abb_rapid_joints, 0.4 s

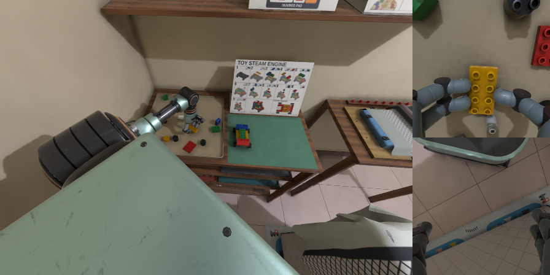R joints -29 11 64 16 -36 -23, 103 -330 522, 0 0 -100, 97 26 0, 126, tips 0 -75 146, 12 74 147, -12 74 147. L joints 3 40 87 40 -91 6, 432 475 824, 0 0 -100, -99 -13 0, 25, tips 0 23 129, 12 -20 130, -12 -19 130. Torso joints 770. Base. Head 44 56. Camera 103 50 1519, 40 39 -83, 69 -72 0
T_ROB_R: MoveAbsJ [-28.9,10.9,64.0,16.1,-35.6,-22.7], vmax, fine, tool0;
T_ROB_R: g_MoveTo 126.1;
T_ROB_R: Set_thumb [0.0,-75.0,145.6];
T_ROB_R: Set_index [11.5,73.7,146.7];
T_ROB_R: Set_middle [-11.5,73.7,146.7];
T_ROB_L: MoveAbsJ [3.4,40.0,87.0,39.8,-90.8,5.8], vmax, fine, tool0;
T_ROB_L: g_MoveTo 25.3;
T_ROB_L: Set_thumb [0.0,22.9,129.5];
T_ROB_L: Set_index [11.5,-19.5,129.9];
T_ROB_L: Set_middle [-11.5,-19.5,130.0];
Set_torso [769.6];
Set_base [0.0,0.0,0.0];
Set_head [43.9,55.9];

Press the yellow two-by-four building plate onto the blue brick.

T_ROB_R: MoveAbsJ [-28.9,11.0,64.0,16.2,-35.6,-22.8], vmax, fine, tool0;
T_ROB_R: Set_thumb [0.0,-74.9,145.6];
T_ROB_R: Set_index [11.5,73.6,146.8];
T_ROB_L: MoveAbsJ [14.3,31.8,89.8,31.9,-104.1,16.7], vmax, fine, tool0;
T_ROB_L: g_MoveTo 10.3;
T_ROB_L: Set_thumb [0.0,15.1,126.0];
T_ROB_L: Set_index [11.5,-13.7,127.6];
T_ROB_L: Set_middle [-11.5,-14.1,127.8];
Set_base [-0.1,0.0,0.0];
Set_head [43.7,55.9];
